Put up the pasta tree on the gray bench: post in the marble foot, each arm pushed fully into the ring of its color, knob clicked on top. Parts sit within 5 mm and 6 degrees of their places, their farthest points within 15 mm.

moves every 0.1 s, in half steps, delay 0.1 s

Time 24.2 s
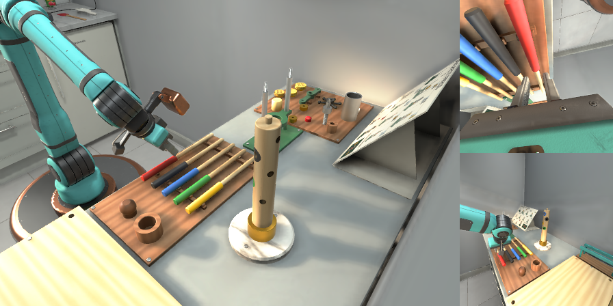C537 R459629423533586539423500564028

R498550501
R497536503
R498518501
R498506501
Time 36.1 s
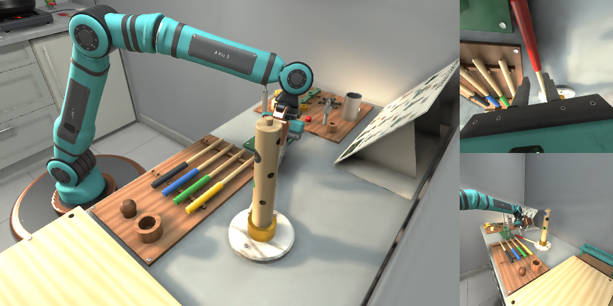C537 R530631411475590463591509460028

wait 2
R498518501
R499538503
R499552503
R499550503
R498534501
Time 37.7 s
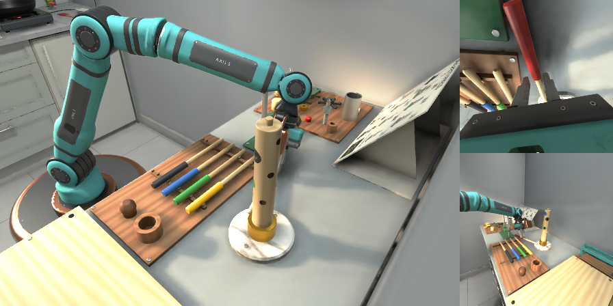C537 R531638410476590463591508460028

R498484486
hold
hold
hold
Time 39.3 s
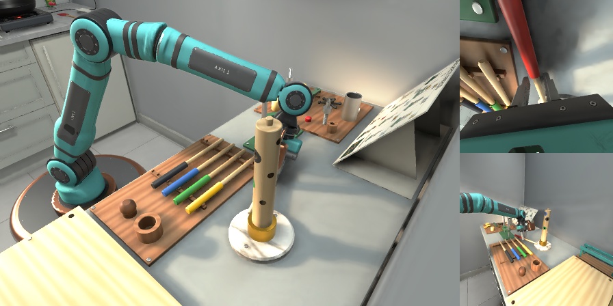C537 R528641405473591469591514460028

hold
hold
hold
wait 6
R498476501
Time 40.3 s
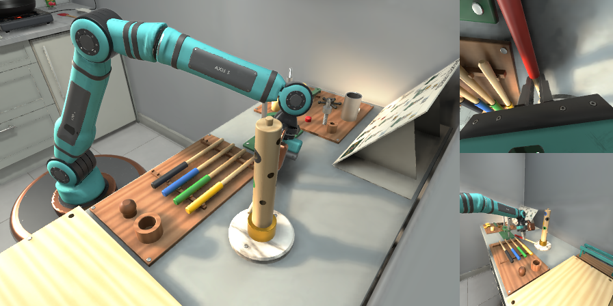C537 R528641405472591469591514460012

R498454501
R497424499
R495406498501496497500
R497398497504488489500
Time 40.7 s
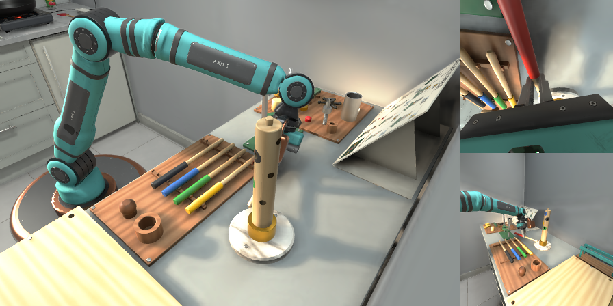C537 R528633405473591469591514460012

R498400496506478484500
R500408496509474479500
R502418495507474478500
R501434497507478481500
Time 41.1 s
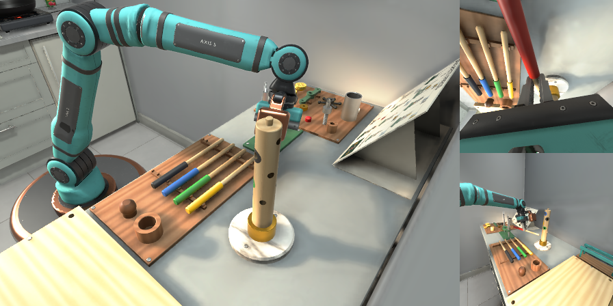C537 R528617404484594470596507472012

R499448498505482486500
R500468500
R498482500501494496500
hold
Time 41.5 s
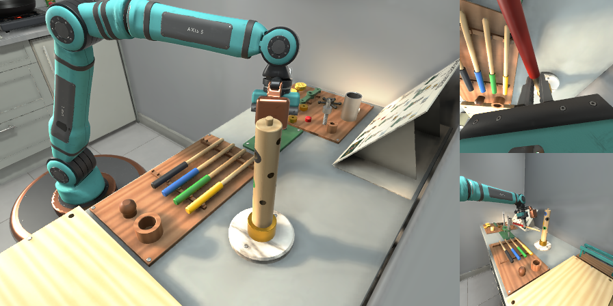C537 R529610404494596472598500481012

hold
R498496500
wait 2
R497496496
R496494491
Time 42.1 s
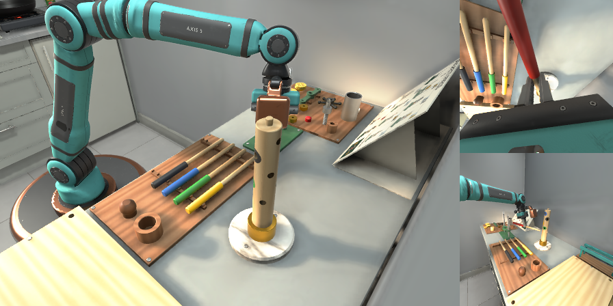C537 R529609404495596472598500482012

R494496481
R491496475
R491498471
R491498471
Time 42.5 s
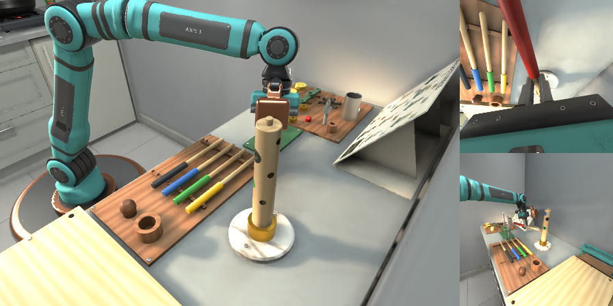C537 R528609401495596472598500482012

R494498479
hold
hold
hold
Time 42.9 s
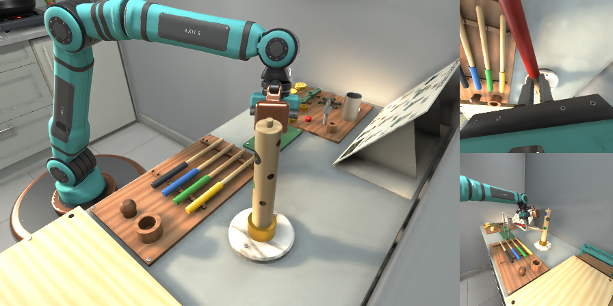C537 R528609399495596473598500482012

hold
hold
hold
hold
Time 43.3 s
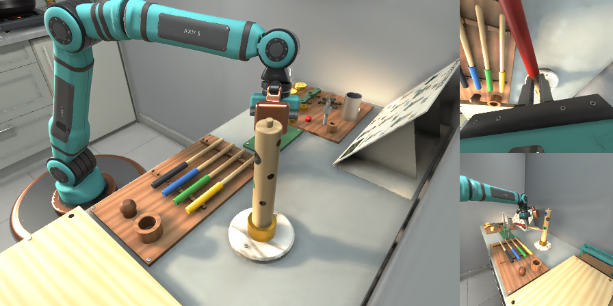C537 R528609398495596473598500482012

R510498510
R529502525
R563512519496500501500
R587524499496498501500
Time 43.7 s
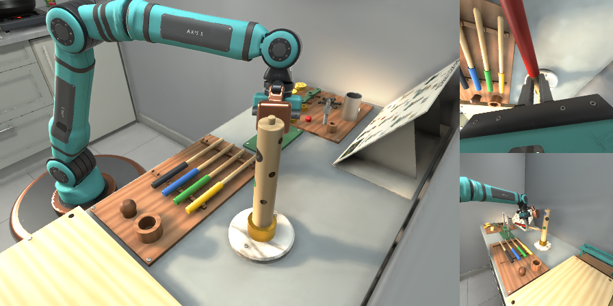C537 R530610399494596472598500480012

R593544465496498501500
R577562436496500501500
R556574418494500499500
R538580409494500499500
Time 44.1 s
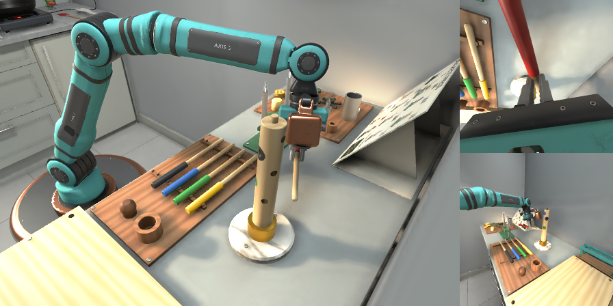C537 R545618394494595470598501481012

R521582404494500499500
R508580405
R498574415496500501500
R493566432
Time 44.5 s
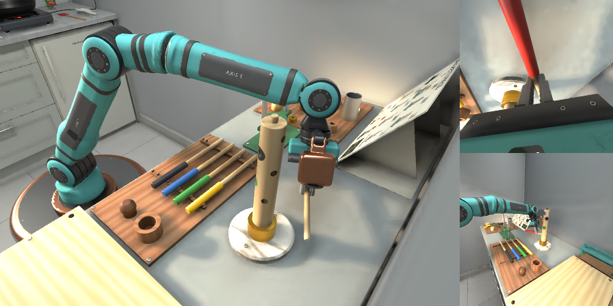C537 R549632378493594467598500481012

R492552457
R493536475498500498500
R494520491
R497510496
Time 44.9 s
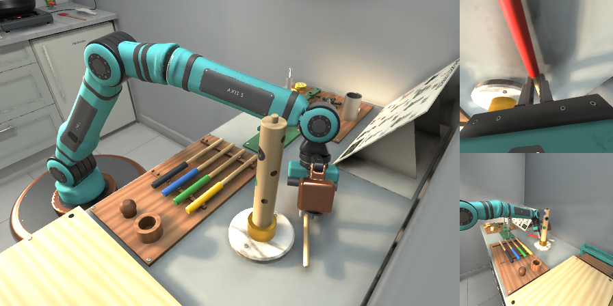C537 R548642370493594466598500481012

hold
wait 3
R498496500500500500516
hold
hold
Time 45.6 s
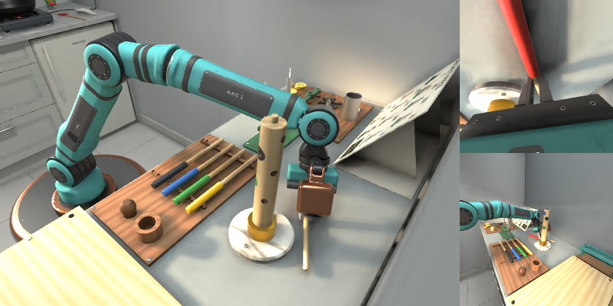C537 R548643370494594466598500481012

hold
hold
hold
hold
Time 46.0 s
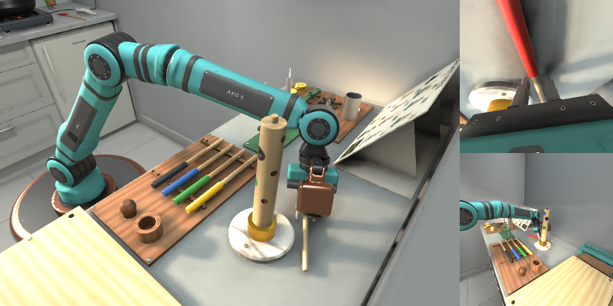C537 R548643370494594466598500481028

hold
hold
E500491
E500467
E500436
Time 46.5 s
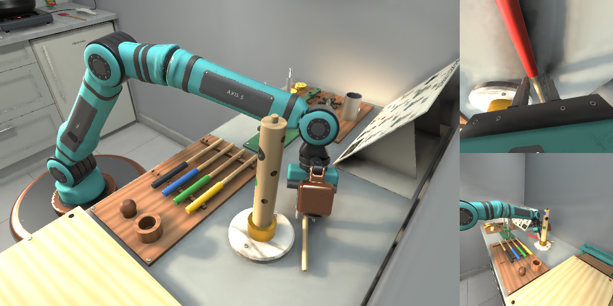C537 R548643370494594466598500481028

E500410
E500403
E500418
hold
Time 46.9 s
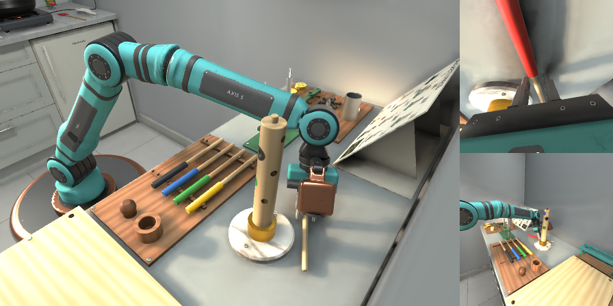C537 R548643370494594466598500481028

hold
hold
hold
hold
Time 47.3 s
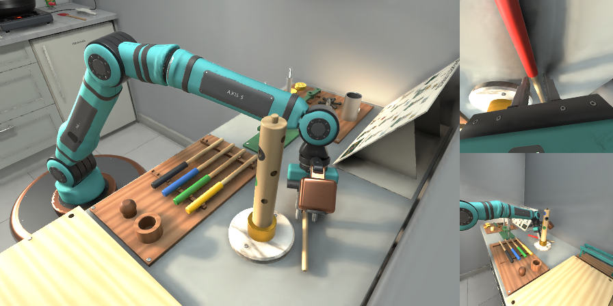C537 R548643370494594466598500481028

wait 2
R499494525504500499500
R504490552510500498500
R511488588516500497500
R517490611522500496500
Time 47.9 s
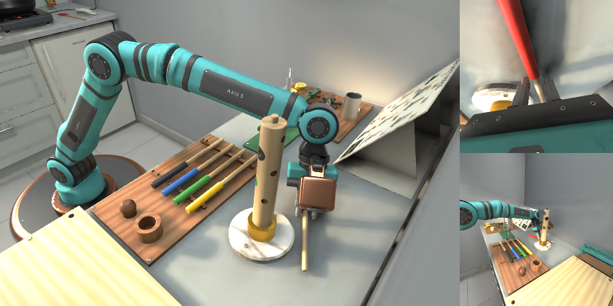C537 R549642373494594468598500481028

R519496623524500496500
R519498621526500495500
R516502605522500496500
R513500579518500497500
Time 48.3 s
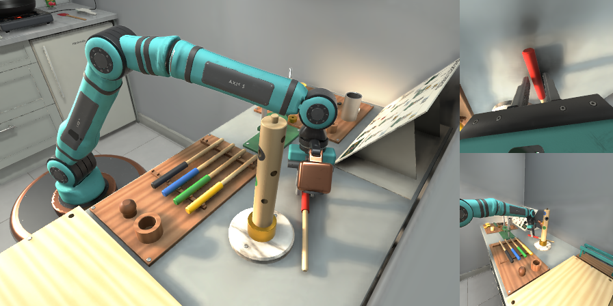C537 R552642393496598480598500481028

R507500549
R503498526506500499500
hold
hold
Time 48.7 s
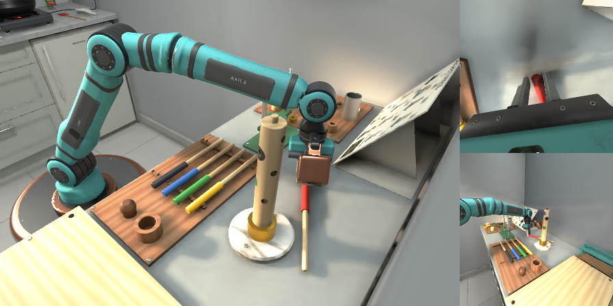C537 R554642403497599487598500481028

hold
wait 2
R500500498
R500504498502500498472
hold
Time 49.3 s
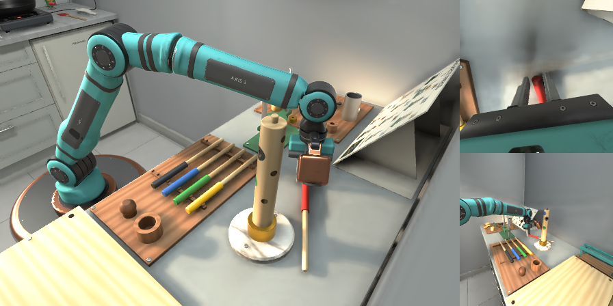C537 R554643404497599488598500481028

hold
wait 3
R499484504
R500468508
R501452516
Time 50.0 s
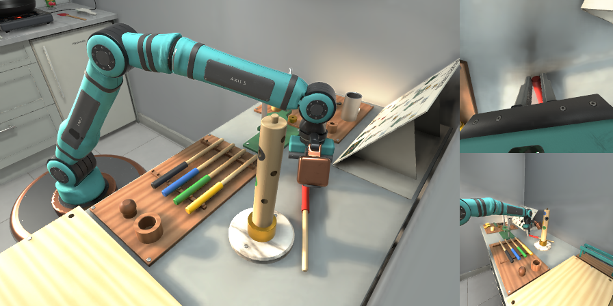C537 R554643404498599488598500481018

R501446524502500500500
R502448530
R504450532504500499500
R504454530
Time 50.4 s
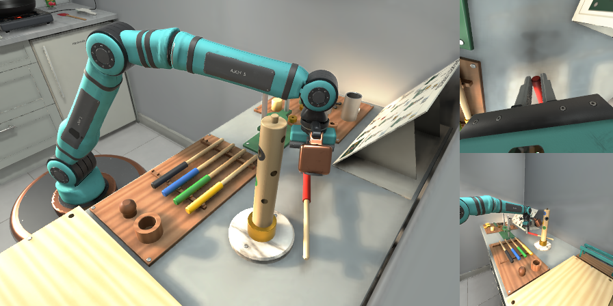C537 R555635407498599489598500481018

R503462526504500499500
R501474518
R500484510
hold
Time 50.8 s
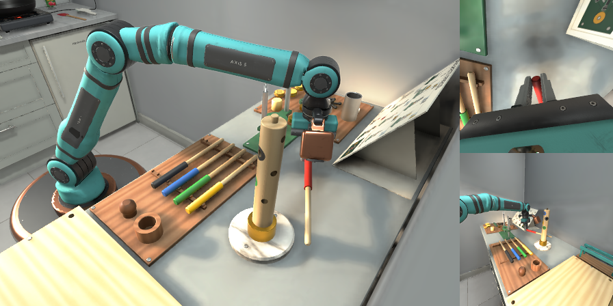C537 R556629412498600491598500481018

R498494502
hold
hold
hold
R498476513500500502500
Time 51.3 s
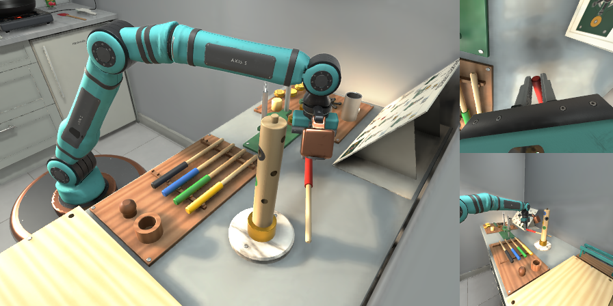C537 R556628412498600491598500481018

R499454525503500504500
R499434537505500505500
R498424543505500505500
R495422548507498505500
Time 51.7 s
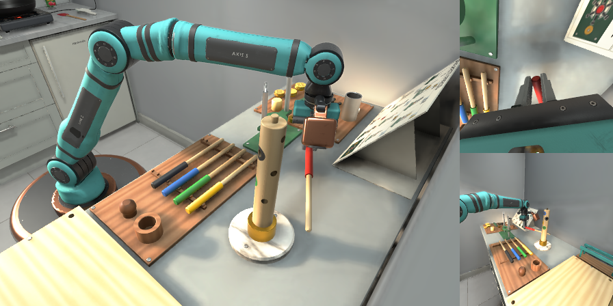C537 R556621416496600493598502481018

R491422551507498505500
R483424552507498507500
R473430554507500507500
R457444555505498507500
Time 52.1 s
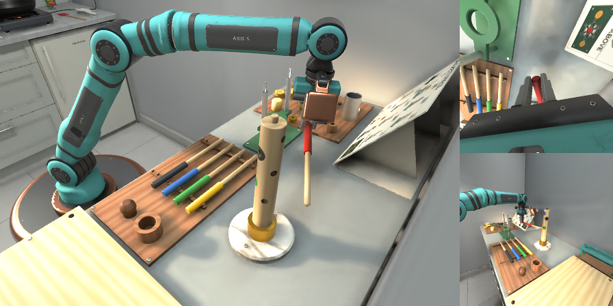C537 R555609425493600497598506482018

R440456552505498505500
R427474544505500503500
R418486533
R421496522502500502500
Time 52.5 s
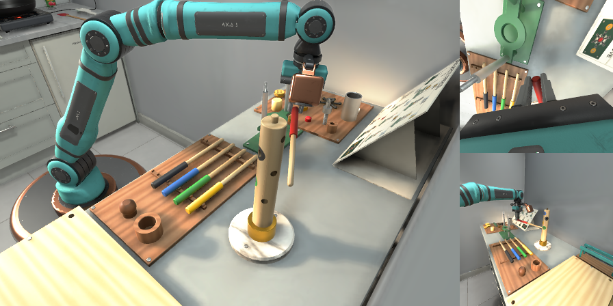C537 R545602433490600500598509483018

R431500514
R453502508
R472500505
hold
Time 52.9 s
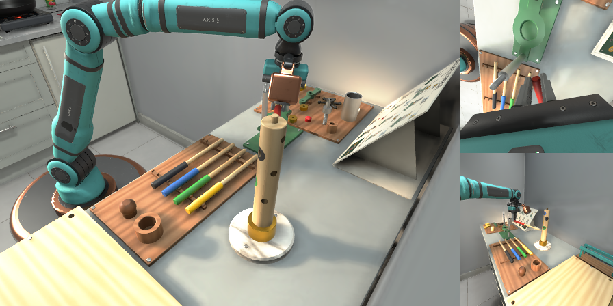C537 R535603436490599501598510483018

hold
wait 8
R500498498
R502500498
R501500494
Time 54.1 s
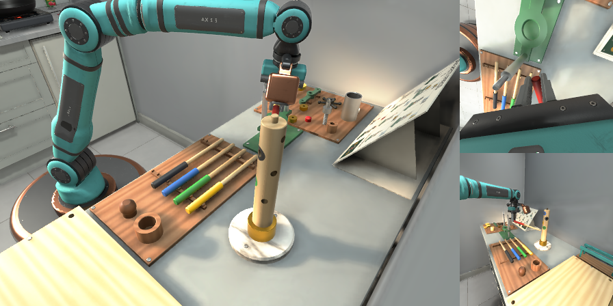C537 R535603436490599501598510483018

R499498492
R496498489
R495498485
R491498481
